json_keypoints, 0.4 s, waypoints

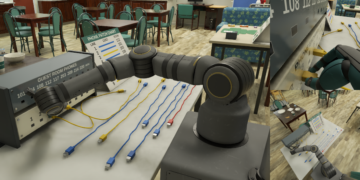R 643 37 879, 64 -9 -76, -13 -99 1, 3, tips 11 29 104, 13 51 106, 6 38 52. Base. Camera 39 632 1312, 38 -84 -39, -91 -41 0
{"arm": {"points": [565.5, 47.8, 970.2, 644.1, 48.3, 878.8, 640.9, 25.1, 879.0], "thumb": [10.8, 28.8, 103.7], "index": [12.8, 51.4, 106.0], "middle": [5.7, 38.2, 52.3]}, "base": [0.0, 0.0, 0.000]}

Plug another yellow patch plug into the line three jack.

{"arm": {"points": [557.7, 44.1, 990.7, 636.7, 46.7, 899.4, 633.3, 20.2, 899.6], "thumb": [10.6, 26.8, 103.5], "index": [12.8, 54.5, 106.0], "middle": [5.7, 37.2, 53.3]}, "base": [0.3, 0.1, 0.000]}
